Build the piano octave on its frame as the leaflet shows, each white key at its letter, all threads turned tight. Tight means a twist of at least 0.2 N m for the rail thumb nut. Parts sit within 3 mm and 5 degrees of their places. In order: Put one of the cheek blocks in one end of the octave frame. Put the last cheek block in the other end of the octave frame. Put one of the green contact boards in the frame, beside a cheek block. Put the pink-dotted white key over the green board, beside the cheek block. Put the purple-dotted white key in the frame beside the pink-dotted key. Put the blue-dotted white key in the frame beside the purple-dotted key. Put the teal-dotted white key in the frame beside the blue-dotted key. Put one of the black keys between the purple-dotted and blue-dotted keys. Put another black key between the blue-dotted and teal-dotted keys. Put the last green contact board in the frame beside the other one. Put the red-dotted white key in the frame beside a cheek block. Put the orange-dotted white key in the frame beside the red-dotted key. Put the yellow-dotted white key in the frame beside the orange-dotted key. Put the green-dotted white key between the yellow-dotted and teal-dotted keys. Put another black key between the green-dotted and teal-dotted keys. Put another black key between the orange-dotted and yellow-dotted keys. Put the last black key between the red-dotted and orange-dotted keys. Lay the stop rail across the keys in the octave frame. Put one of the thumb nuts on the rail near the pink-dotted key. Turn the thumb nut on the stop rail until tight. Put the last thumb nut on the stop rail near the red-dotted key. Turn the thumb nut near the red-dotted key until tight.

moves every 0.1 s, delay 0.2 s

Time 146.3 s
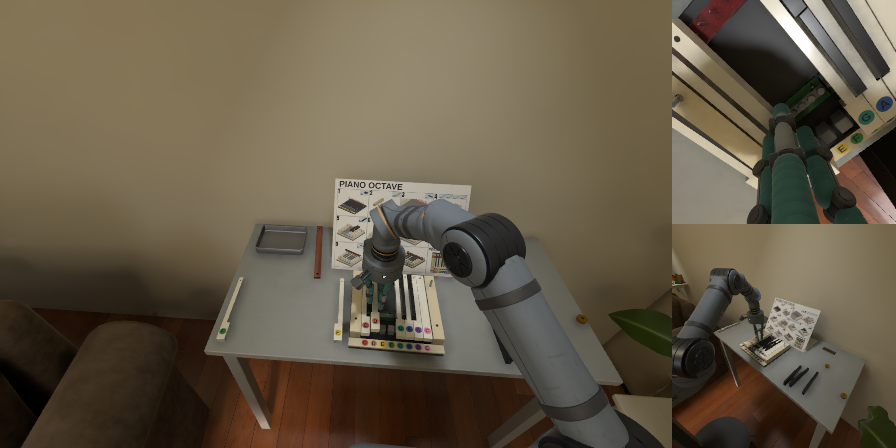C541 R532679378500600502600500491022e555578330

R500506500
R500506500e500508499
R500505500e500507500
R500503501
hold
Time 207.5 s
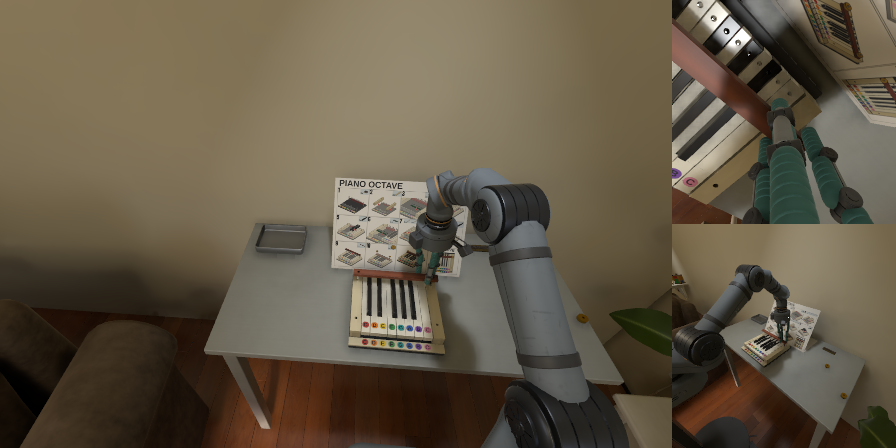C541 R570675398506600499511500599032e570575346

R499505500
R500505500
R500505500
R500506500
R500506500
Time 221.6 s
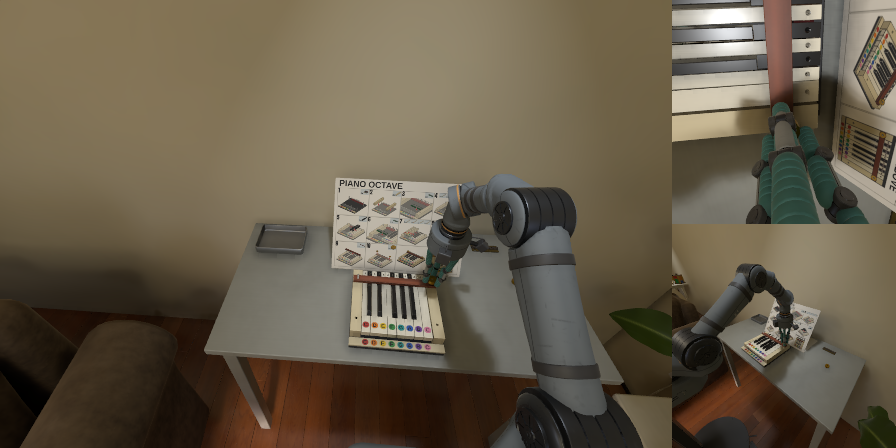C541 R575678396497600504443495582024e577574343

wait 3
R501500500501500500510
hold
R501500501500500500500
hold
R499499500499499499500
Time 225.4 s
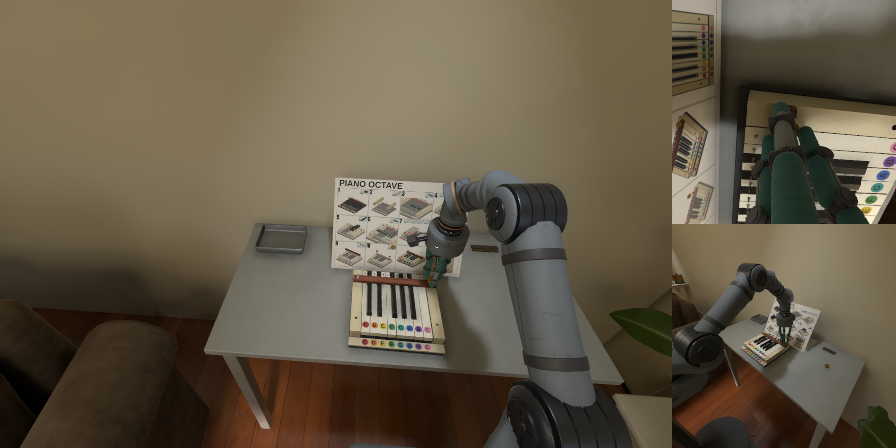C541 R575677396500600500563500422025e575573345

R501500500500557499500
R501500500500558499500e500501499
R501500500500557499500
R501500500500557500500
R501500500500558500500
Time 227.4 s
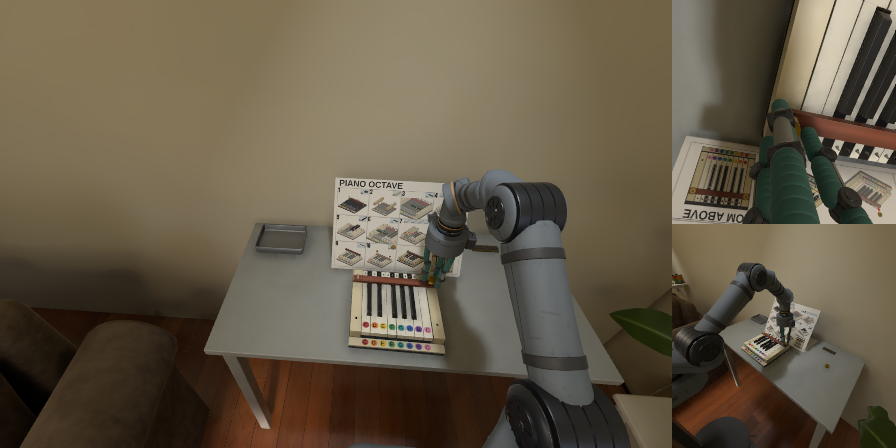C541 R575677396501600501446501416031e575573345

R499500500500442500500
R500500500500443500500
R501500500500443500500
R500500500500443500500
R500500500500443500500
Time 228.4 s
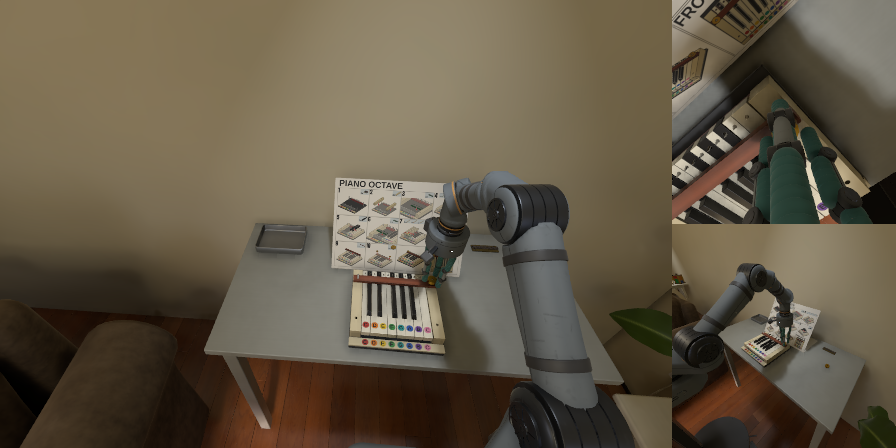C541 R575677396500600501600500504031e575574344

R500500500500443500500
R500500500500442500500
R500500500499442500500
R500500500499443500500e501504500
R500500500500443500500
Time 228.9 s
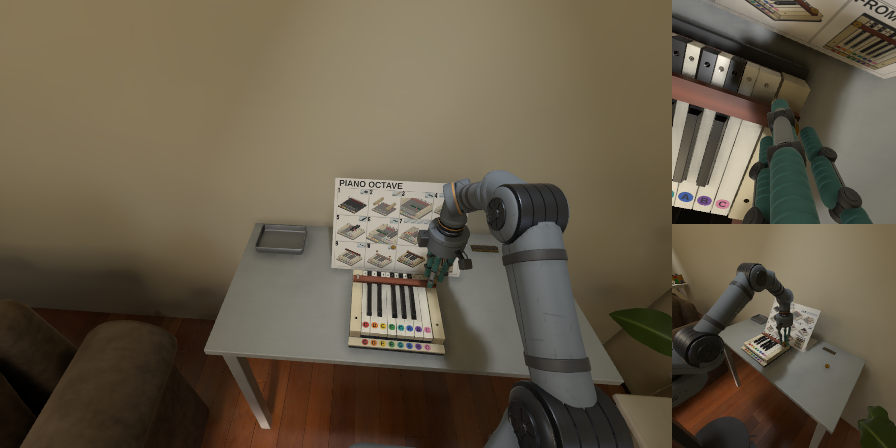C541 R575677396500600501542499591031e575573344

R501500500500443500500
R500500500500456500500
R500500501500478500500
R500500500500494500490
hold
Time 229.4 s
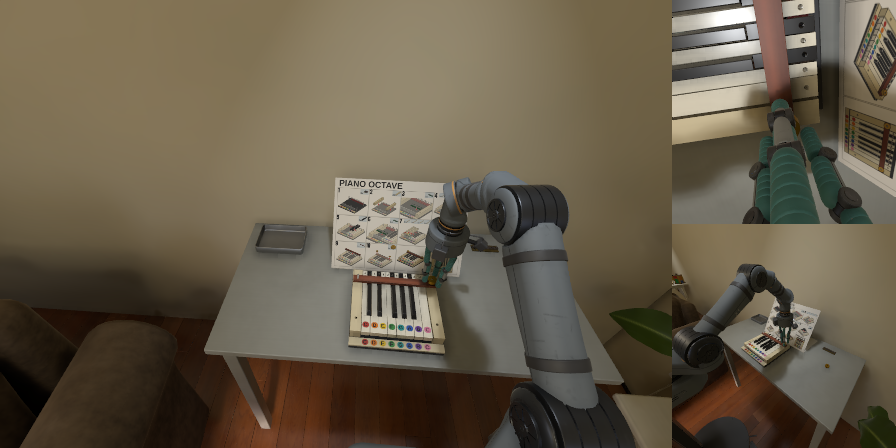C541 R575677396500600501446500584031e575574344

R500500500500501500500
hold
hold
hold
hold
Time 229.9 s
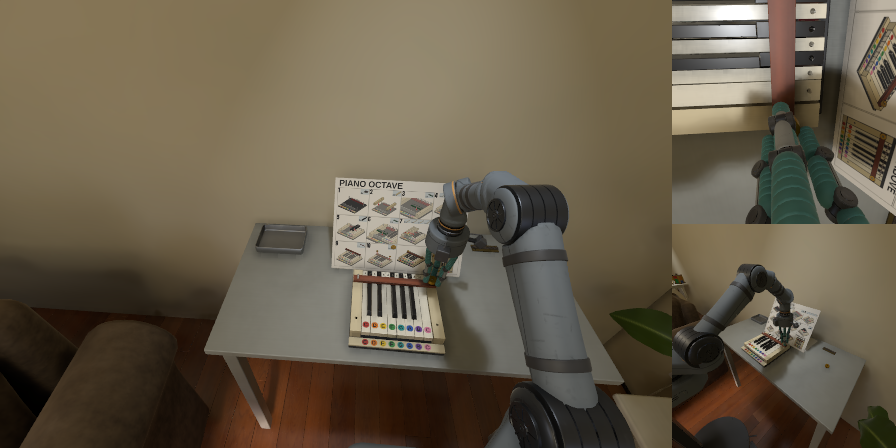C541 R575677396500600501442500581025e575574344

hold
R500500500500524500500
R500500500500549500500
R500500500500557500500
R500500500500557500500e501501499
R501500500500557500500
R501500500500557500500
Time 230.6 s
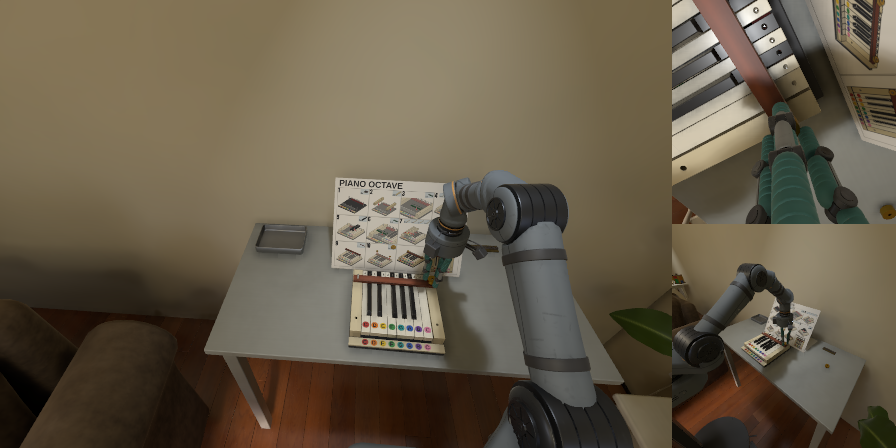C541 R575677396500600501496499600025e575573345

R501500500500558500500
R501500500500558500500
R501500500500557500500
R501500500500557500500e501501498
R501500500500558500500
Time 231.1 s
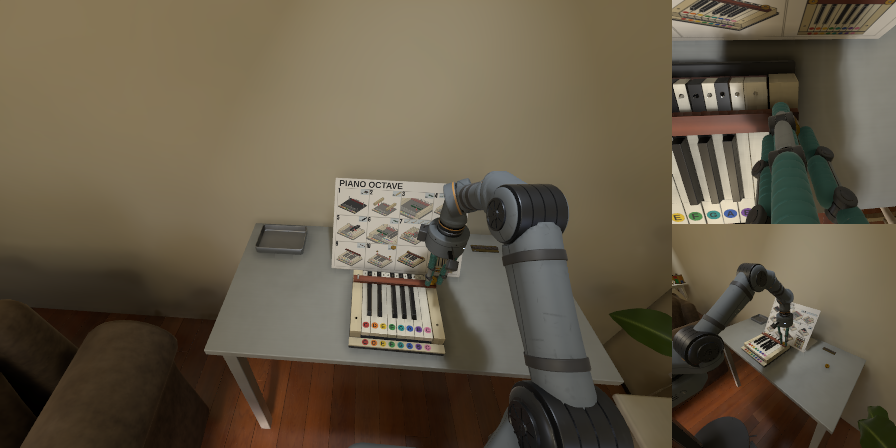C541 R575677396500600501587500550025e575573345

R501500500500558500500
R501500500500558500500
R501500500500557500500
R501500500500557500500
R501500500500557500500
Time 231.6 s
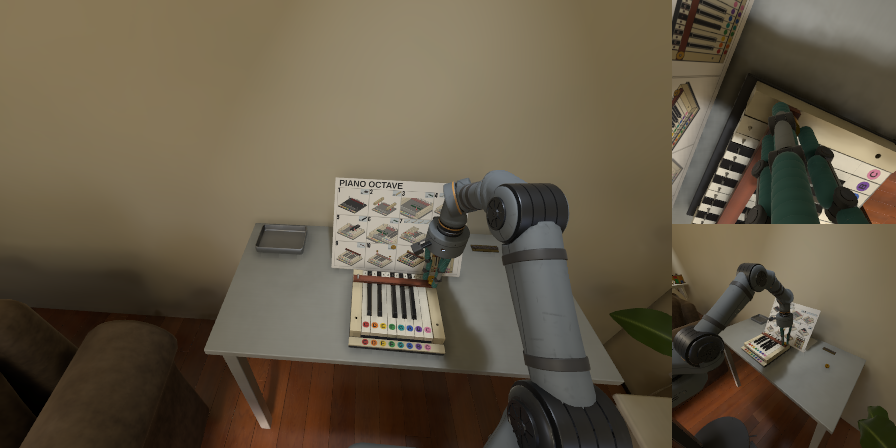C541 R575677396500600501584501446025e575573344

R501500500499558500500e501502500
R501500500499558500500
R501500500500558500500
R501500500500557499500
R501500499500557499500
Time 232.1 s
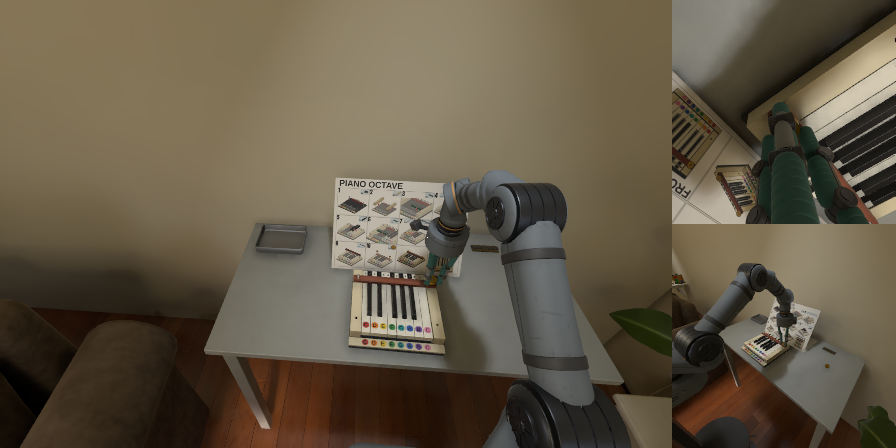C541 R575677396500600501491500400025e575573345

R501500499500558500500
R501500499500558500500
R501500499500553500500e501502499
R501500499500533500500
R501500499500512500510
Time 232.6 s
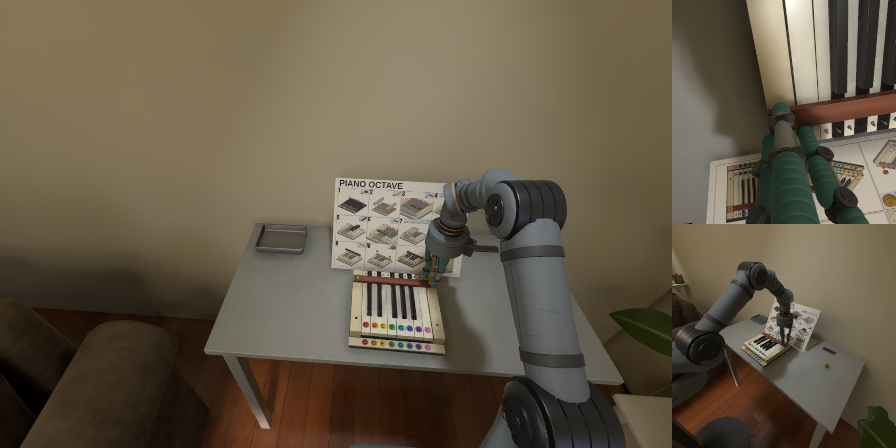C541 R575677396500600501408500462025e575572345

R501500499499502500506
hold
hold
R499500500500495500500
R499500500500475500500
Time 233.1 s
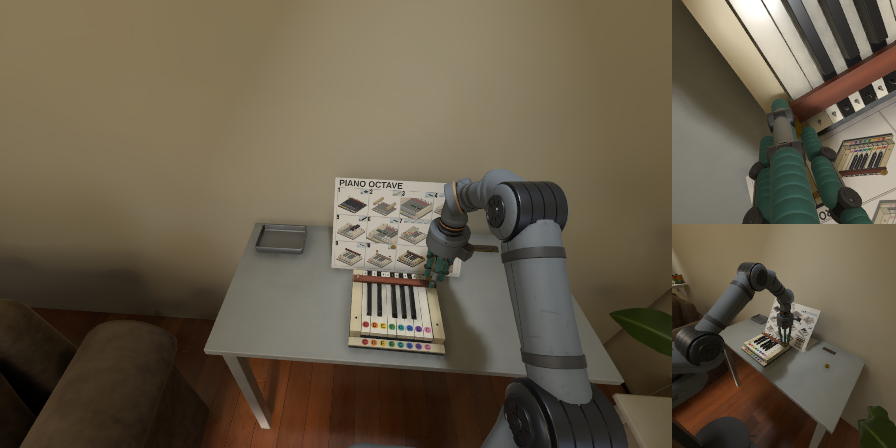C541 R575677396500600500400500491031e575573345

R499500500500454500500
R500500500500445500500
R500500500500443500500
R500500500500442500500
R500500500500442500500
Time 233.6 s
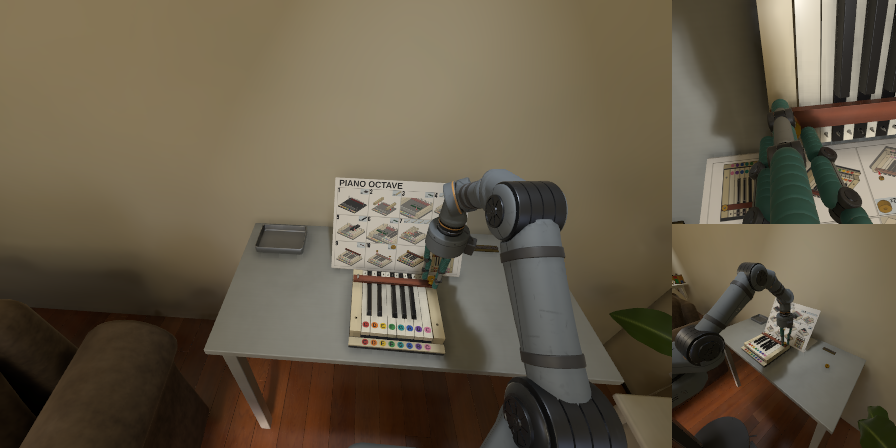C541 R575677396500600500422500438031e575573345

R500500500500443501500
R500500500500443501500
R500500500500443500500e502504497
R500500500500443500500
R500500500500442500500
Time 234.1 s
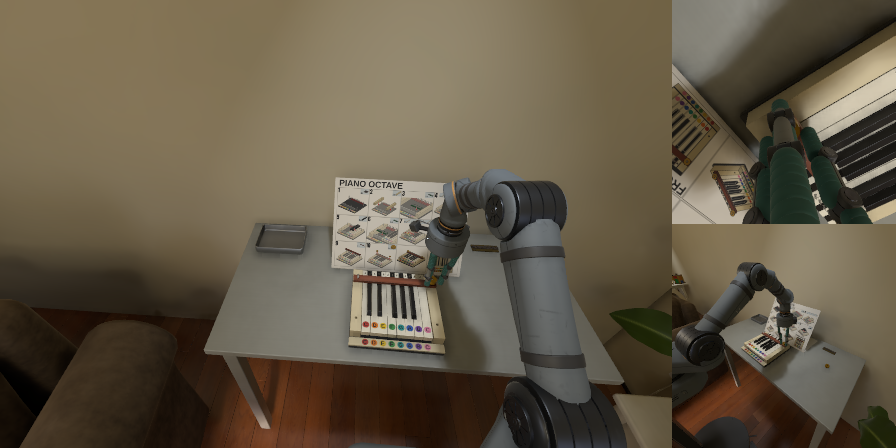C541 R575677396500600501519501402031e575572345

R500500501500442500500
R499500500500443500500
R500500500500443501500
R500500500499443500500
R500500500499443500500
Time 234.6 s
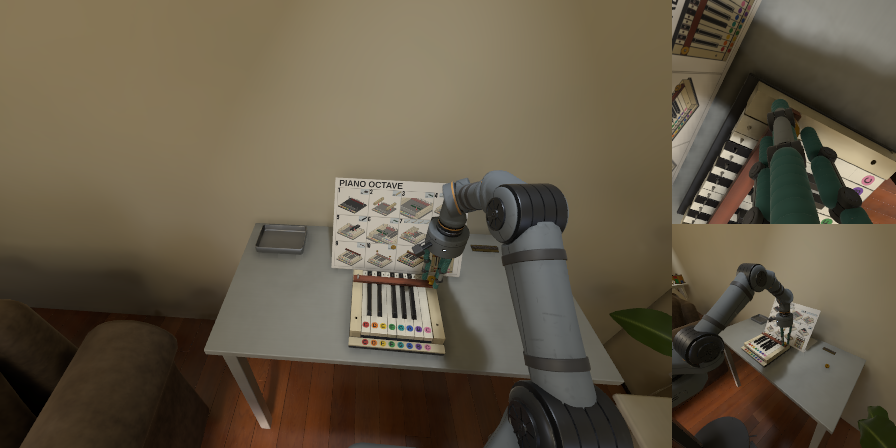C541 R575677396501600501596500472031e575573344

R500500500500443500500
R501500500500443500500
R500500500500442500500e501503499
R500500500500442500500
R500500500500443500500
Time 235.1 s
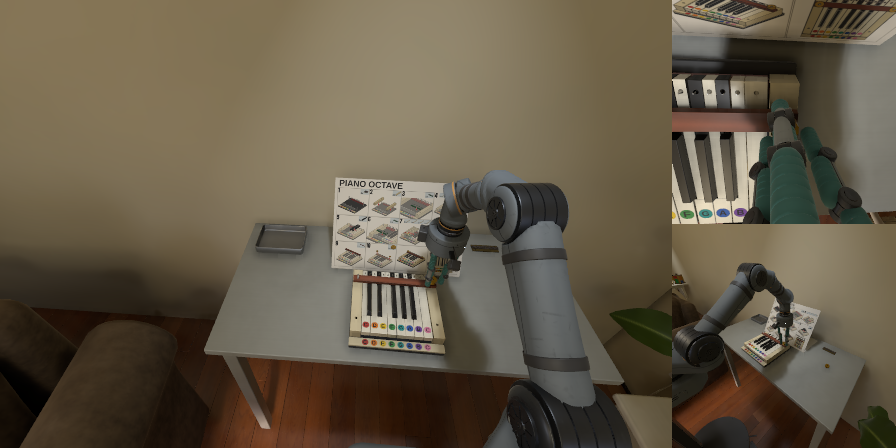C541 R575677396500600501570499572031e575573345

R500500500500443500500
R500500500500443500500
R500500500500446500500
R500500500500466500500
R500500500500489500490
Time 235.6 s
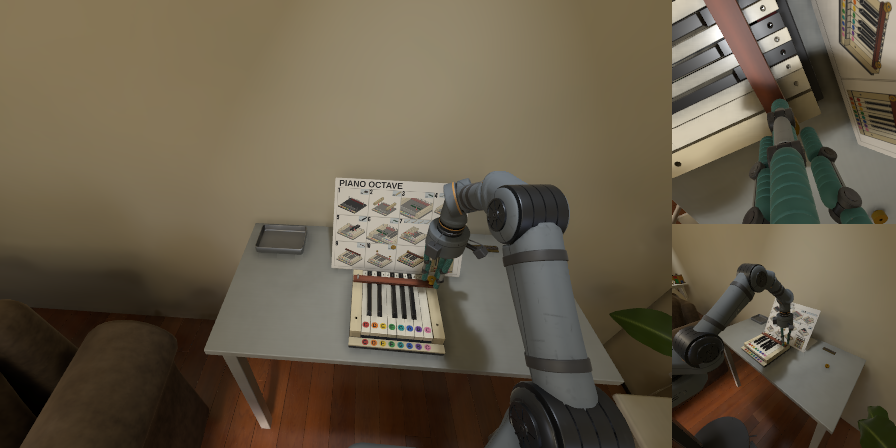C541 R575677396500600501468499595031e576573344

hold
hold
R500500500500500499500
hold
hold
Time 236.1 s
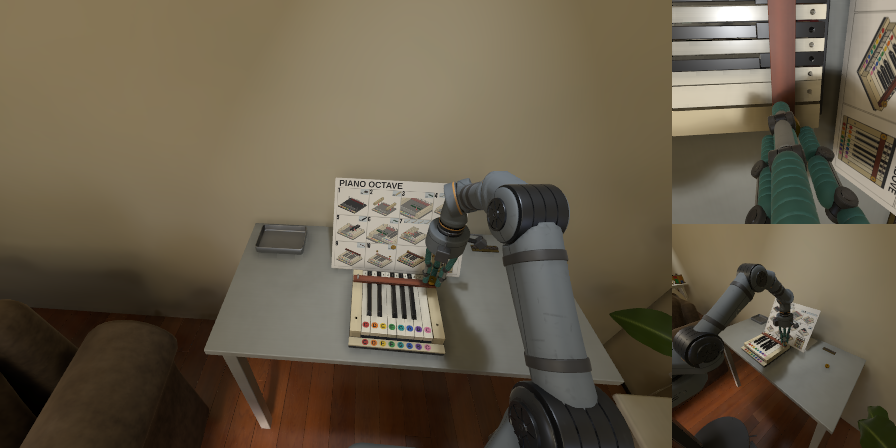C541 R575677396500600501442499581025e576573344

hold
hold
R501500500500524500500
R501500500500549500500e501501499
R501500500500557500500
R501500500500557500500
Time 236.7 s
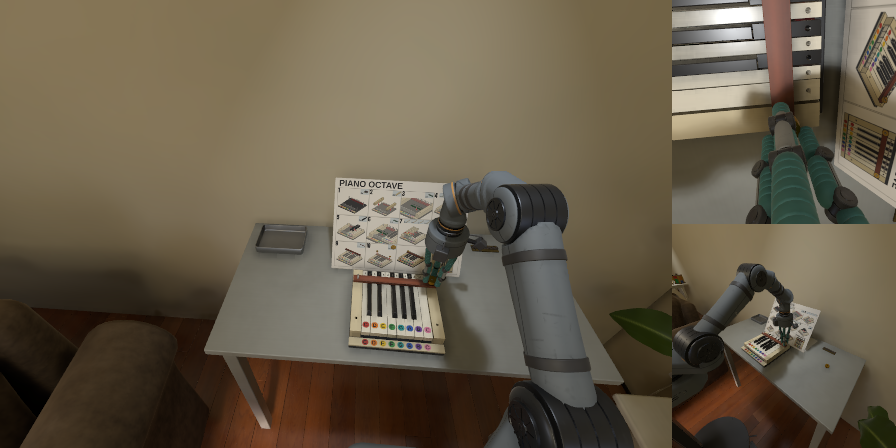C541 R575677396500600501454499589025e575573345

R501500500500558500500
R501500500500558500500
R501500500500558500500e501501499
R501500500500557500500
R502500500500557500500
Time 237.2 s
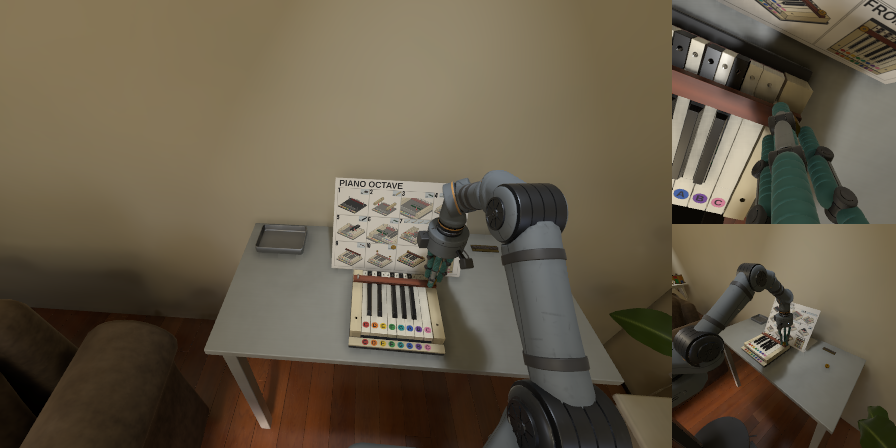C541 R575677396500600501557499582025e575573345

R501500500500558500500
R501500500500558500500
R501500500500557500500
R501500499500557500500e502502498
R501500499500558500500
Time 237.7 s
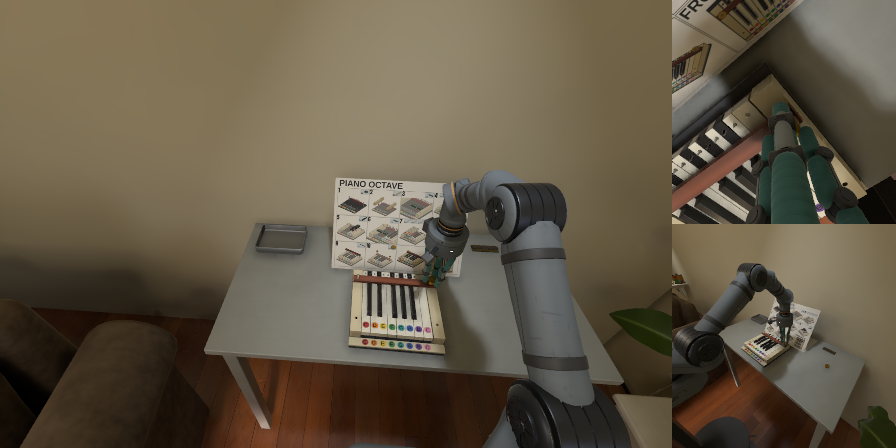C541 R575677396500600501599500487025e575573345

R501500499500558500500
R501500499500557500500
R501500499500557500500
R501500499500558500500
R501500499500558500500
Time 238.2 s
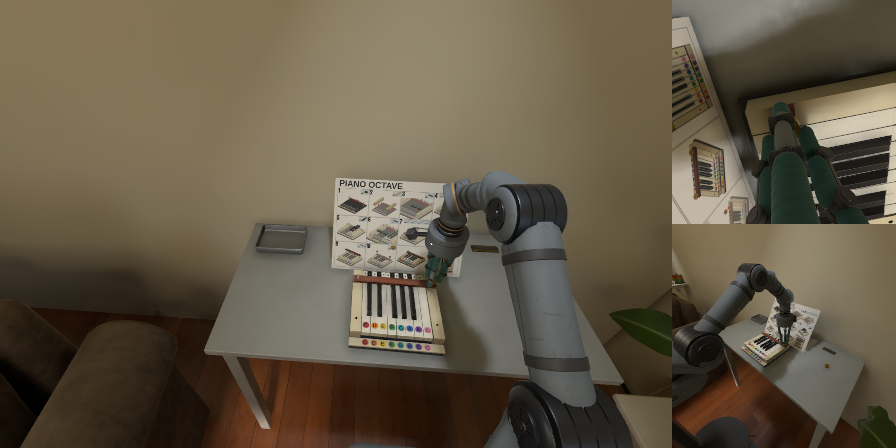C541 R575678396500600501535501406025e575573345

R501500499500558500500
R501500499500557500500e501502499
R500500500500557500500
R500500500500557500500
R500500500500554500500
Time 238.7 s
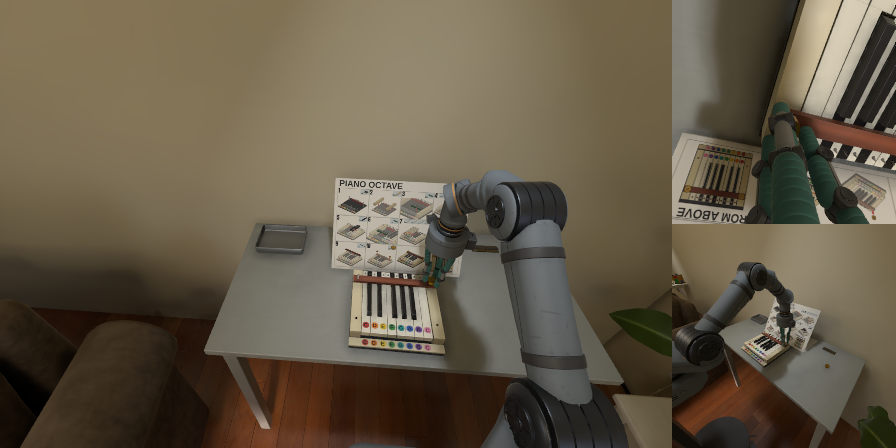C541 R575677396500600501433501426025e575573345

R500500500500534500500
R500500500500511500510
R500500500500501500506
R500500500
hold
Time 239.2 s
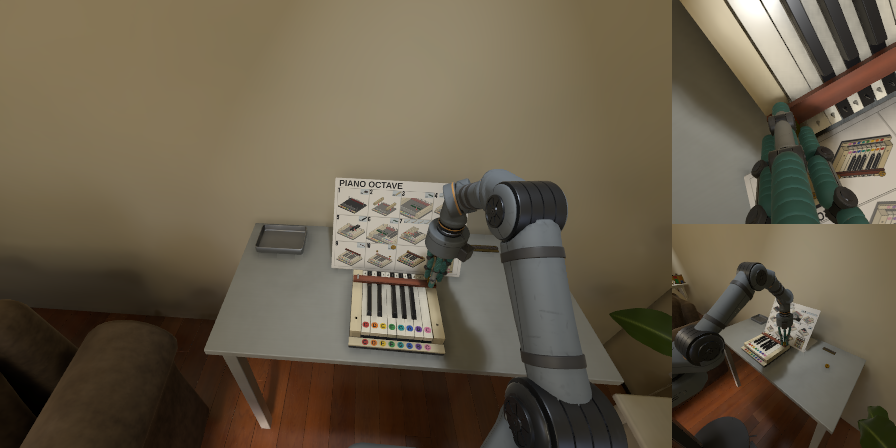C541 R575677396500600501400500490027e575572345

R500500500500496500500
R500500500500476500500
R500500500500454500500
R500500500500444500500
R500500500500443500500
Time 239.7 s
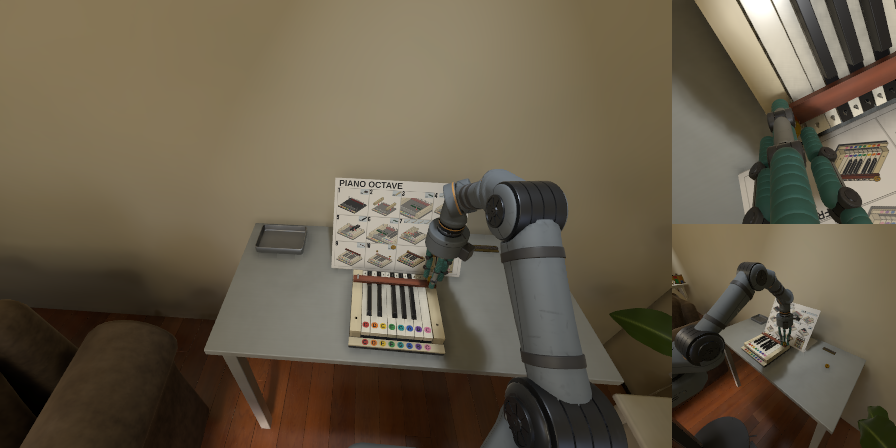C541 R575677396500600501403500475031e575572345

R500500500500443500500
R500500500500442500500
R500500500500442500500e502504498
R500500500500443500500
R500500500500443500500
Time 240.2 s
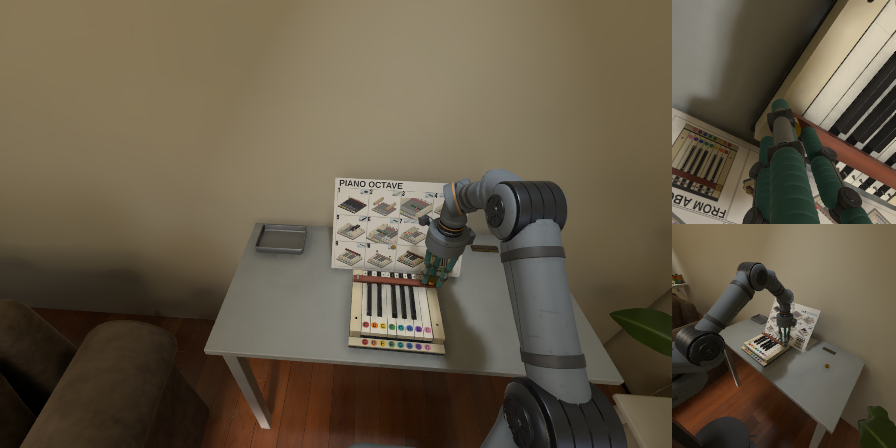C541 R575677396500600501476501403031e575572345

R500500500500443500500
R500500500500443500500
R500500500500443500500
R500500500500442500500
R500500500499442500500
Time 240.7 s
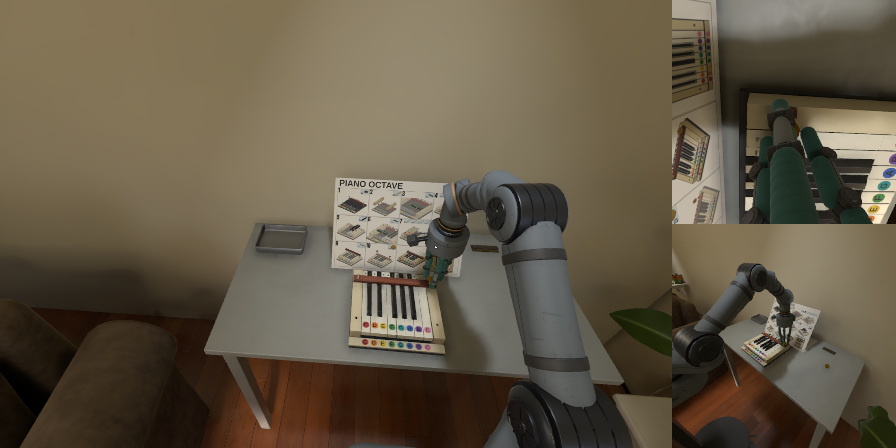C541 R575677396500600501575501434031e575573344

R500500500499443500500
R500500500500443500500e501502499
R500500500500442500500
R500500500500442500500
R499500500500443500500
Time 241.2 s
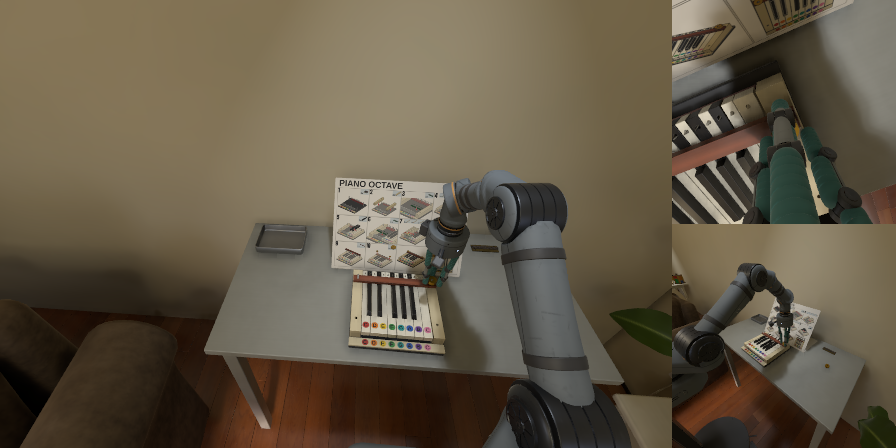C541 R575677396500600501593500536031e575573344

R500500500500443500500
R500500500500443500500
R500500500500443500500e501503499
R500500500500442500500
R501500499500446500500
